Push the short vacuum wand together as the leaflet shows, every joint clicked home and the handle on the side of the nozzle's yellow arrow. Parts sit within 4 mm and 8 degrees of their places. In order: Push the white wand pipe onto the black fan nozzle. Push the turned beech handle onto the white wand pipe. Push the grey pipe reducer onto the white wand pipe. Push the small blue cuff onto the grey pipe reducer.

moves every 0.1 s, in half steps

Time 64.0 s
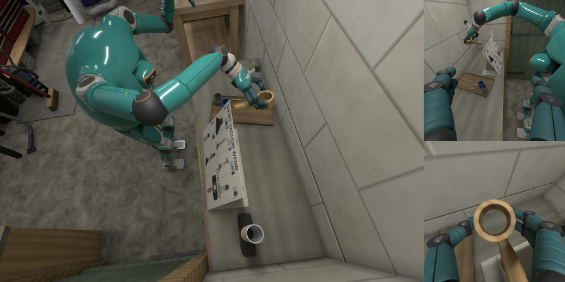C564 R540647363570564469473483405059t500461645i512538647m488538646e452602327 L454624488524532408403512479126t500575645i512426647m488426647e419677543

R453440397494502499500
R454444394496502500500
R453452390
R456460386501502502500
R459468384504502502500
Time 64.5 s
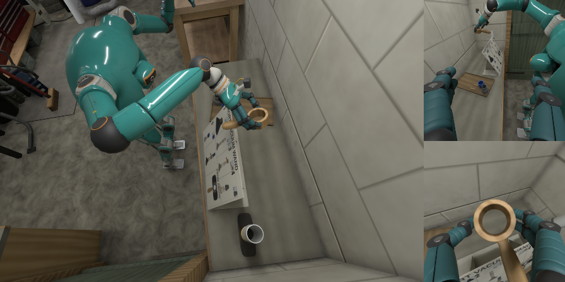C564 R529634336570563467472482406059t500461645i512538647m488538646e432598306 L454624487524532408403512479126t500575645i512426647m488426647e419677543

R460478381506500506500
R463484379507500507500e421504458
R466488377507500507500e426504466
R472494373510500508500e438508473
R479500371512502507500
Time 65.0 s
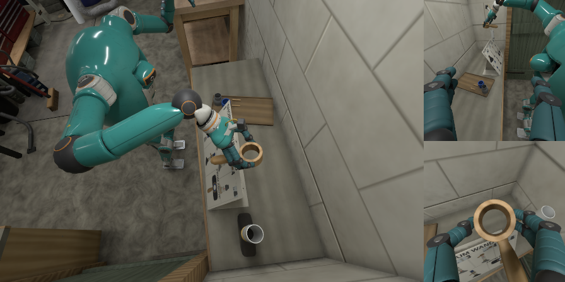C564 R519630299565571473473488404059t500461645i512538647m488538646e411600294 L454624487524532408403512479126t500575645i512426647m488426647e419677543

R490508373512502507500
R499520375511500510500
R506524382510500508500
R508528393507500507500
R504530405506500506500
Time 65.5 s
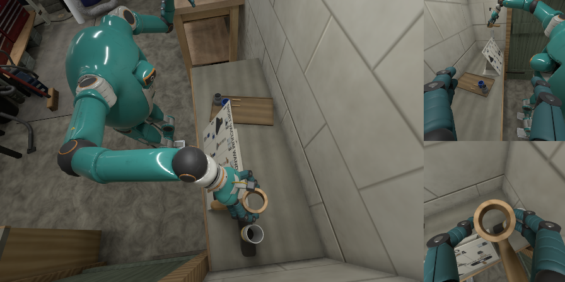C564 R520637267559578480474495404059t500461645i512538647m488538646e411603293 L454624487524532408403512479126t500575645i512426647m488426647e419676543

R501530419504502502500
R496528431501502502500
R492524443501500502500
R493520459
R493514471
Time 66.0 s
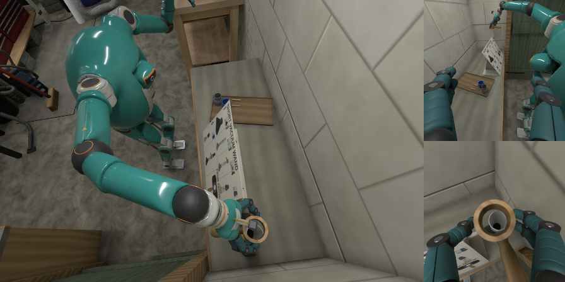C564 R518643252558579482474498404059t500461645i512538647m488538646e417607294 L454624487524532408403512479126t500575645i512426647m488426647e419676543

R496508483
R497504492
hold
R500500500
hold
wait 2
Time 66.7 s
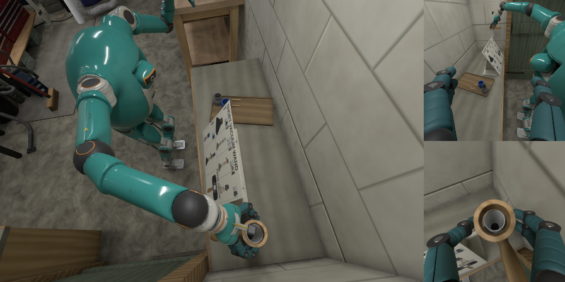C564 R518644250558579482473497404059t500461645i512538647m488538646e417607294 L454624487524532408403512479126t500575645i512426647m488426647e419676543

R502502499501500502500
R504504500500500504500
R504508500499500506500
R504508500500500507500
R506508498
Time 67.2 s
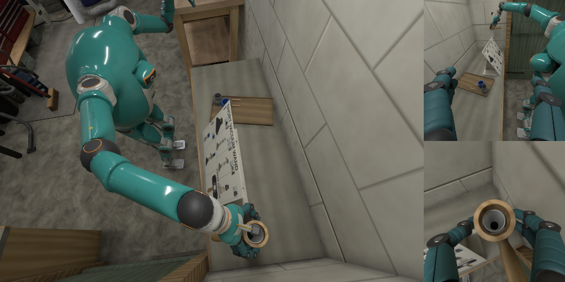C564 R519646250555582482474496404059t500461645i512538647m488538646e421608296 L454624487524532408403512479126t500575645i512426647m488426647e419676543

R507508500500500504500
R502510499
R500510500
R499510498
R499510498
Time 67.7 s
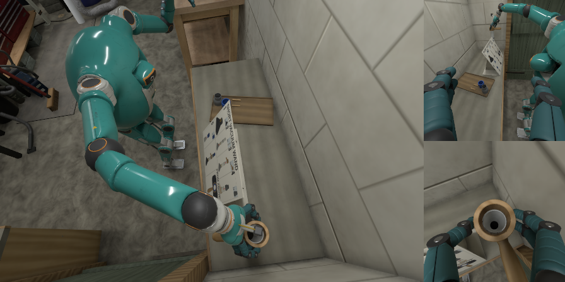C564 R520649250554582482474496404059t500461645i512538647m488538646e423609297 L454624487524532408403512479126t500575645i512426647m488426647e419676543

R500508500
hold
hold
hold
R500516500e499500498
R500534500e495504496
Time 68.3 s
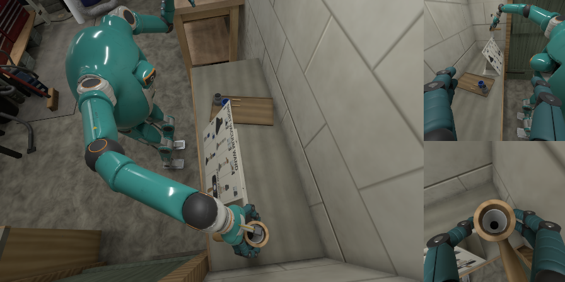C564 R520650250554582482474496404059t500461645i512538647m488538646e423609296 L454624487524532408403512479126t500575645i512426647m488426647e419676543

R500546500e494510494
R500554500e498512494
R500556500e498516494
R501556502500498500500
R500550500
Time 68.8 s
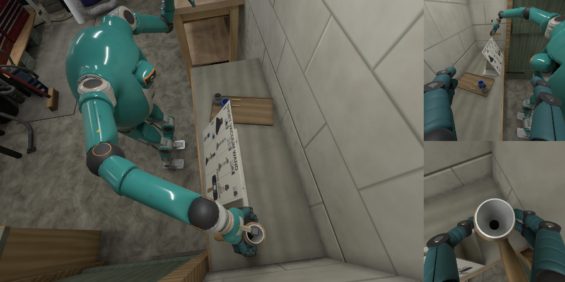C564 R520665250554583482474496404059t500461645i512538647m488538646e422613295 L454624487524532408403512479126t500575645i512426647m488426647e419676543

R500542500
R500536500
R500532500
R500534500
R502540499
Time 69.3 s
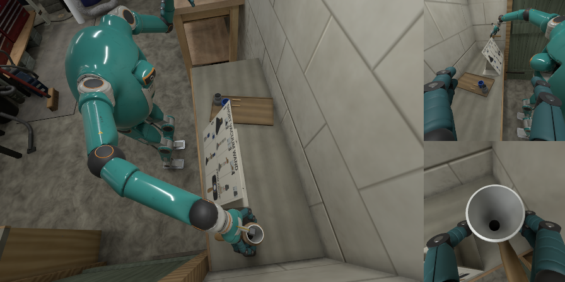C564 R519671250556581482474496404059t500462645i512538647m488538646e422616294 L453624488524532408403512479126t500575645i512426647m488426647e419676543

R502540499t500534489i500467491m500476495
R500536500
R502520499
R502506499
R503496501
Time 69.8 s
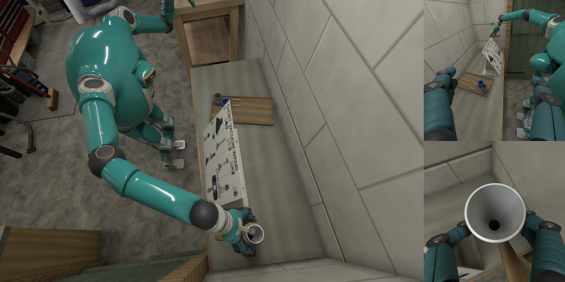C564 R519672250555582482474496403059t500462645i512538647m488538646e422616294 L454625488523532408403511479126t500575645i512426647m488426647e419677543

R500492500
R500492500
R500492500
hold
hold
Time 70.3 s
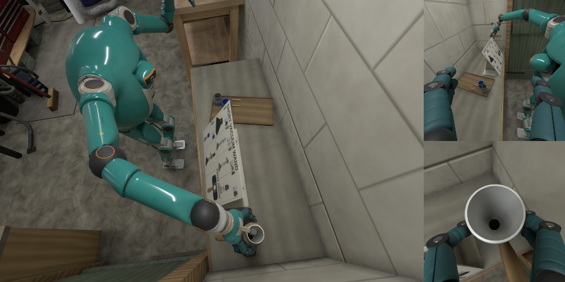C564 R520671250554582482474496403059t500461645i512538647m488538646e422615294 L454624487524532408403512479126t500575645i512426647m488426647e419676543

hold
R500502500t500525494i500476495m500483497
Rt500507499i500493499m500495499
R498502501t500499500i500501500m500501500
R498500501t500498500i500502500m500502500
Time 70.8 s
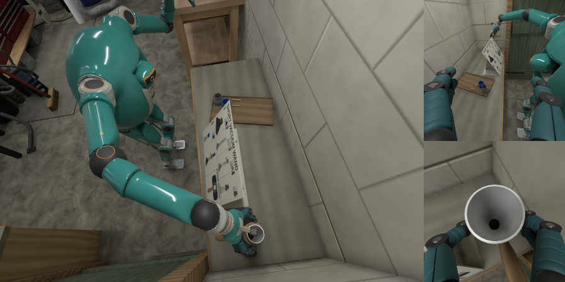C564 R520671250554582482474496403061t500460645i512539647m488538646e422615294 L454624487524532408403512479126t500575645i512426647m488426647e419676543

Rt500497500i500503500m500503500
R498496501t500497500i500504500m500505500
R494486502t500493500i500507500m500507500
R490472504t500495501i500505500
R487456506
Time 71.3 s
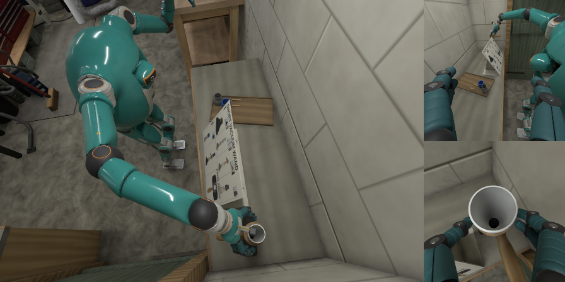C564 R519667250554582482474496403075t500453645i512545647m488545646e420614294 L454624487524532408403512479126t500575645i512426647m488426647e419676543

R483444506
R478430507
R476422511
R475420521
R476424537
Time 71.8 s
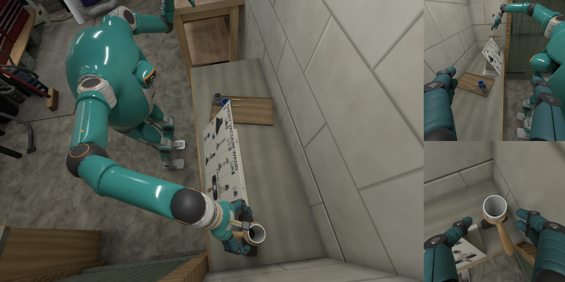C564 R514650252554582482474496403077t500452646i512546647m488546646e412607292 L454624487524532408403512479126t500575645i512426647m488426647e419676543

R476426563503502501500
R476428589
R477438609503502501500
R479454620504502500500
R481474626504502500500
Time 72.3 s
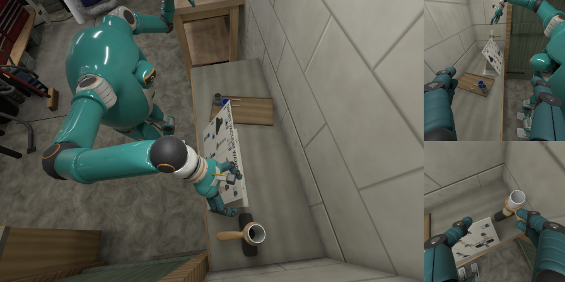C564 R506630278554582482472498404077t500452646i512546647m488546646e402602291 L454624487524532408403512479126t500575645i512426647m488426647e419676543

R482490632504502500500
R485506633
R485518633503502501500e512490507
R487528632504502502500e521488508
R487530632504502500500e531488511
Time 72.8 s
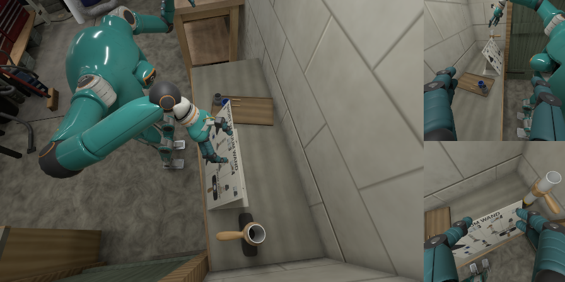C564 R501631310554582482470499405077t500452646i512546647m488546646e403600292 L454624487524532408403512479126t500575645i512426647m488426647e419676543

R486536630
R485536628504502502500
R486538627504502502500
R486540627
R484542627503502501500e581486548
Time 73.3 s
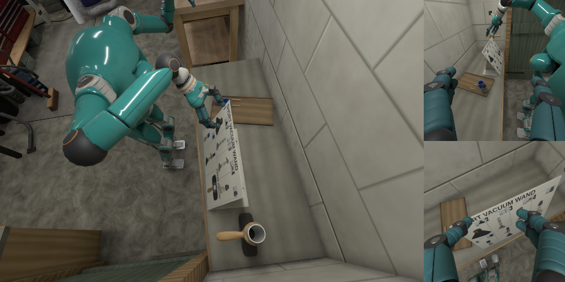C564 R496642349554582483468501405077t500452646i512546647m488546646e420597299 L454624487524532408403512479126t500575645i512426647m488426647e419676543

R484542627e586480561
R484542627501500502500
R484544627502500503500
R484552624
R485554621501502502500
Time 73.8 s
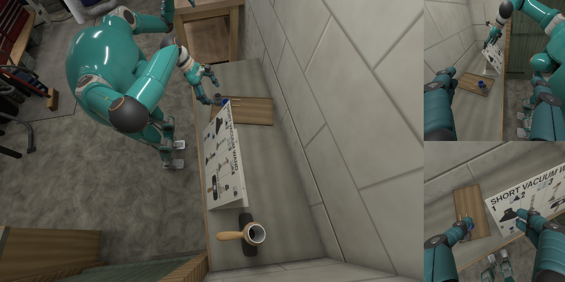C564 R492653380553583483467502406077t500452646i512546647m488546646e445595320 L454624487524532408403512479126t500575645i512426647m488426647e419676543

R485560618e578512614
R486566616
R486572611501498502500
R488580605499498503500
R491584594
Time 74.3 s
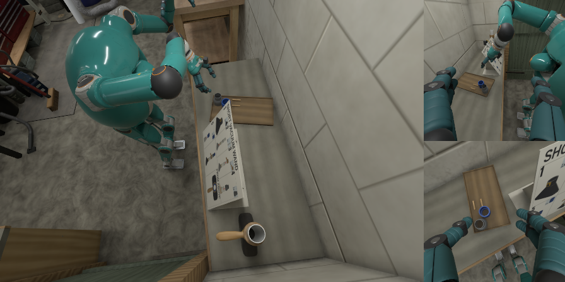C564 R487673414551584483467501406077t500452646i512546647m488546646e463603353 L454624487524532408403512479126t500575645i512426647m488426647e419676543

R495584581
R499582565e515552576
R502580548500500500500e510548560
R504572533
R506562520
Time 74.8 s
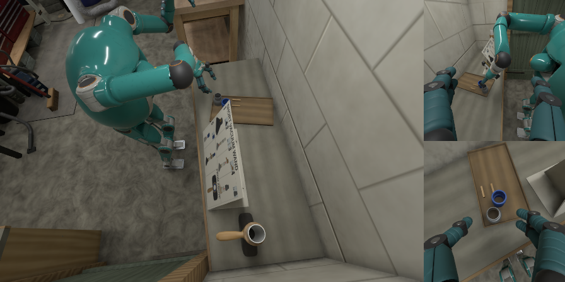C564 R487696431551584482466500406077t500452646i512546647m488546646e467618372 L454624488524532408403512479126t500575645i512426647m488426647e419677543

R506546510500498500500
R505534504
R503520501
R500510500
hold
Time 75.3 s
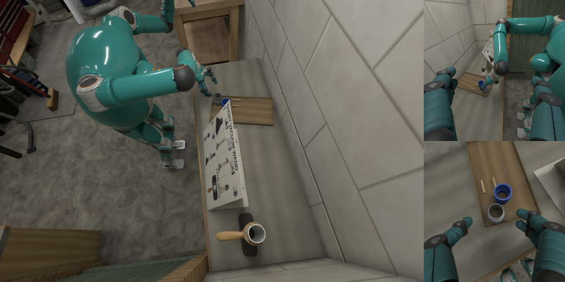C564 R488704432551584482467500406077t500452646i512546647m488546646e467623375 L454624487524532408403512479126t500575645i512426647m488426647e419676543

hold
hold
R502506499t500505500i500495500m500495500
R505512497
R510524496t500505500m500495500
R513532494t500504500i500495500m500495500
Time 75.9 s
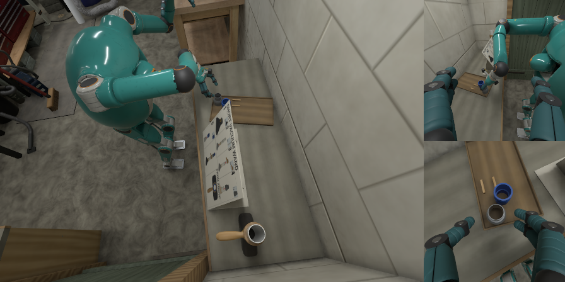C564 R489706432551584482467500406069t500456646i512542647m488542646e467625375 L454624487524532408403512479126t500575645i512426647m488426647e419676543

R512536492t500504500i500495500m500495500
R513536491t500504500i500495500m500495500
R513538491t500505500i500495500m500495500
R512534492t500505500i500495500m500495500
R510524496t500505500i500495500m500495500
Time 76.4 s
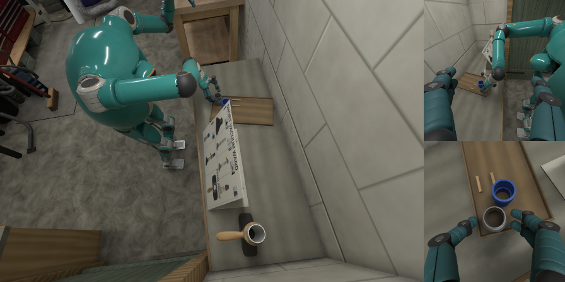C564 R492716430551584482467500406056t500463646i512535647m488536646e467632374 L454624487524532408403512479126t500575645i512426647m488426647e419676543

R507516496t500505500i500495500m500495500
R503508498t500505500i500495500m500495500
Rt500505500i500495500m500495500
Rt500505500i500495500m500495500
Rt500505500i500494500m500495500
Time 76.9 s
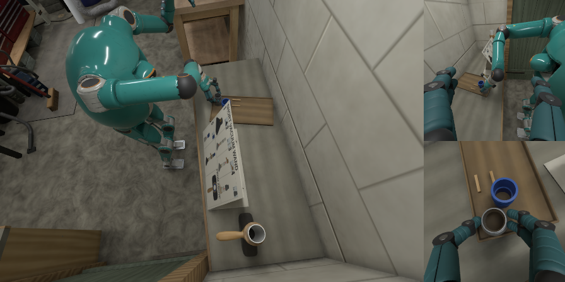C564 R493719429551584482467500406043t500469646i512529647m488529647e467633374 L454624487524532408403512479126t500575645i512426647m488426647e419676543

Rt500506500i500494500m500495500
Rt500503500i500494500m500499500
Rt500500499i500494500
Rt500503499i500499499m500498499
Rt500516495i500490497m500489497
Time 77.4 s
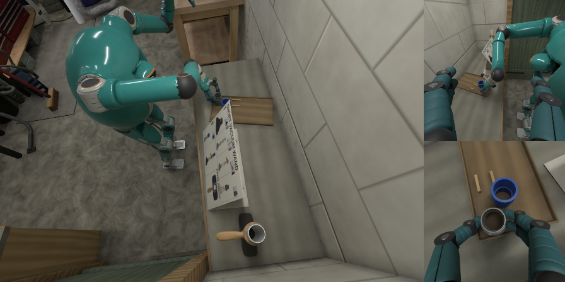C564 R493718429551584482467500406037t500471646i512523647m488527647e467633374 L454624487524532408403512479126t500575645i512426647m488426647e419676543

Rt500528490i500482493m500480494
R500498500
R498486501i500481493
R498470501t500523491i500480493
R500452500
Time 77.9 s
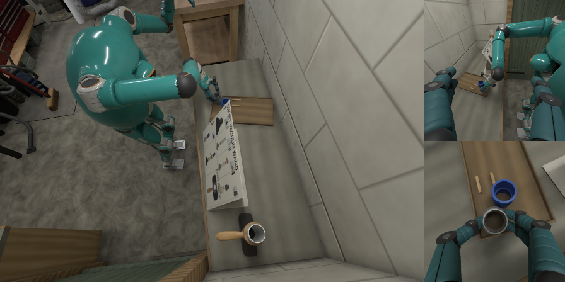C564 R493715429551584482467500406032t500476645i512523647m488525646e467631373 L454624487524532408403512479126t500575645i512426647m488426647e419677543

R500440500
R498430497
R497422488
R497410473e495432463
R498400459e488426448
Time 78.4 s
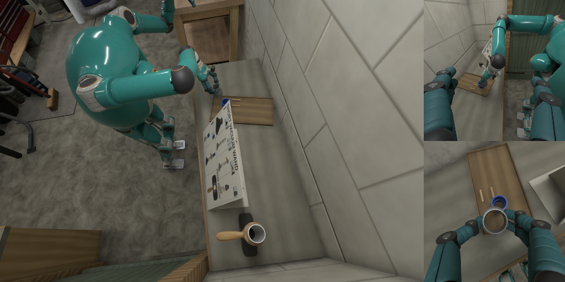C564 R493698428551584483467500405032t500475645i512523647m488525646e467617367 L454624488524532408403512479126t500575645i512426647m488426647e419677543

R497394450500502500500t500524490i500478492m500481494e484426437
R497390443502502499500t500527488i500476491m500479493e476428430
R496394438t500529487i500474490m500478492e472436426
R500392433500502500500t500531485i500472488m500475491e463438427
R501402423498504501500e457448421
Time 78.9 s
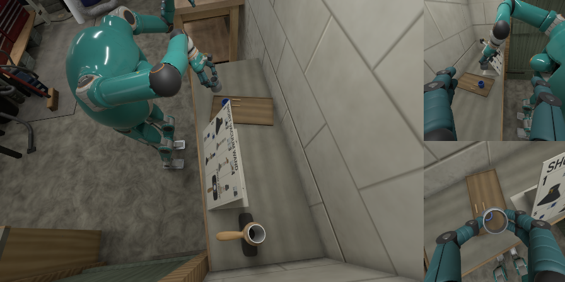C564 R492666410552584483466501406031t500476645i512523647m488525646e460598348 L454624487524532408403512479126t500575645i512426647m488426647e419677543

R504408417500506500500e451456415
R507420407501508502500e446466416
R512430400499508503500
R515436393498508501500
R517448389500510500500
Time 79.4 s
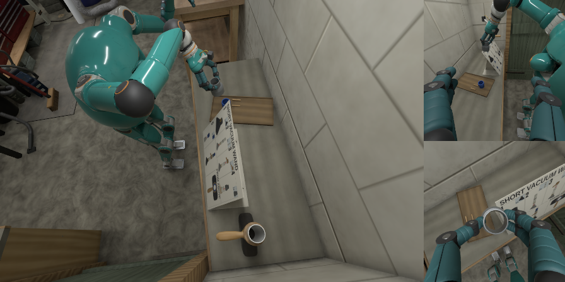C564 R495644384550584480460501408031t500476644i512523647m488525646e445590324 L454624487524532408403512479126t500575645i512426647m488426647e419676543

R520456386501512502500
R522464382499514503500
R524468381499514503500e447506446
R525472382499512503500e448506455
R525476382498510501500e454510461
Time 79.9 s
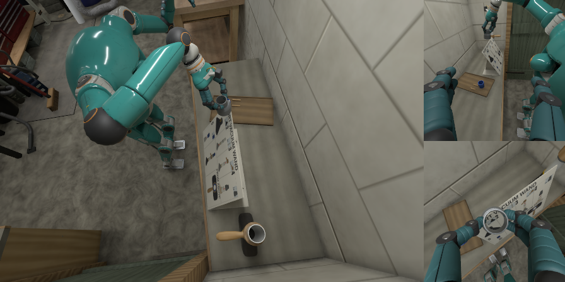C564 R501634352545586475450501413031t500476644i512523647m488525646e430592307 L454624487524532408403512479126t500575645i512426647m488426647e419677543

R528480380498512501500e461512468
R530486379499512503500e468510475
R530492379499510503500
R531490381498510501500
R530496379499510503500
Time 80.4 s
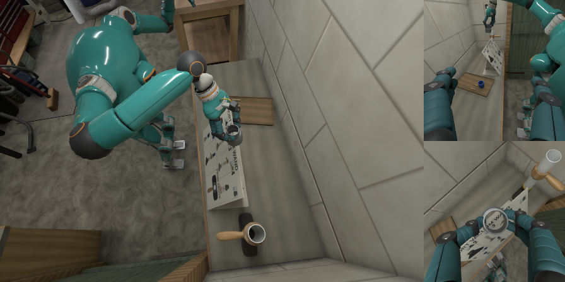C564 R509631319540587470442499419031t500476644i512523647m488525646e422596301 L454624487524532408403512479126t500575645i512426647m488426647e420676543

R530498379499510503500
R530502379498510501500
R528506385497508502500
R524508390497506502500
R520510402498504501500
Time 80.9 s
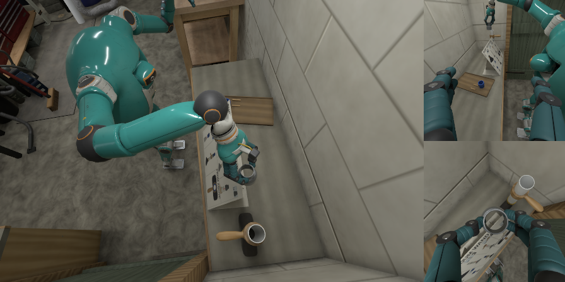C564 R517631289535588467436497423031t500476644i512523647m488525646e425599301 L454624487524532408403512479126t500575645i512426647m488426647e419677543

R516512414e520502509
R513512428
R511510439497502499500
R509512454
R506508468t500530486i500471487m500474490
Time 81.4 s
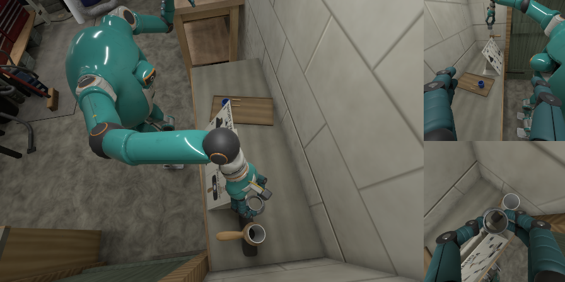C564 R521635267533588466434496425031t500476644i512523647m488525646e430601303 L454624487524532408403512479126t500575645i512426647m488426647e419677543

R503504482
R502502492
hold
hold
hold
hold
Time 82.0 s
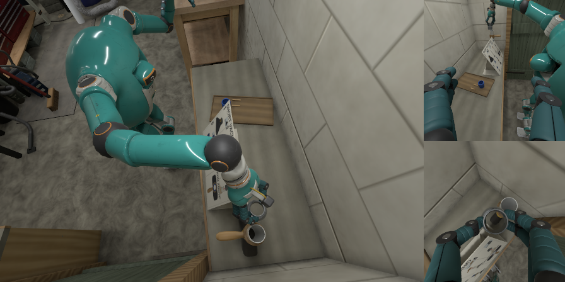C564 R521636265534588466434496425031t500476644i512523647m488525646e431602304 L454624487524532408403512479126t500575645i512426647m488426647e419676543

B500498500
B501491500
B501483500
R500504493 B502476500
B502473500
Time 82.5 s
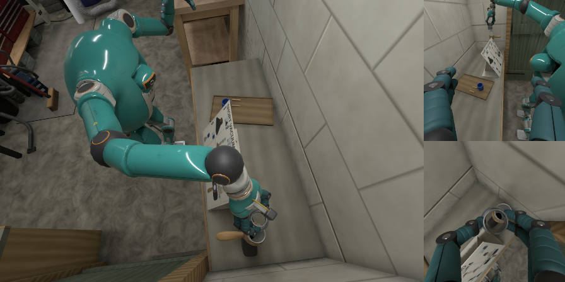C564 R522635258534588466434496425031t500476644i512523647m488525646e432602297 L454624481524532408403512479126t500575645i512426647m488426647e420677537

B502474500
B502480500
B501488500
hold
hold
